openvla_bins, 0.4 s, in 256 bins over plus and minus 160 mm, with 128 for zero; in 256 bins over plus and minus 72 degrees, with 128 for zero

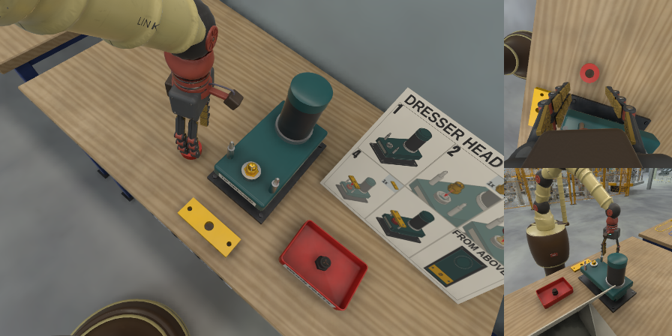R -127 -78 637, -13 43 89, 30 -84 45, 75. Camera 1514, 13 -43 -89

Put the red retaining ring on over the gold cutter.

111 131 154 131 119 109 145
